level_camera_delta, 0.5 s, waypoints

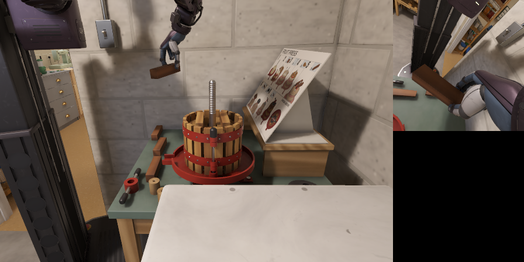R -87 81 795, 11 99 -10, -83 14 53, 25, tips 13 21 104, 20 58 105, 6 59 105, -9 36 47, -18 35 43. Base. Camera 423, -1 38 93, 100 3 0

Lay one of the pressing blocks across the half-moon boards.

R587468407498557502485t503526490i498486495m499486495r500500500l500500500 B500500500
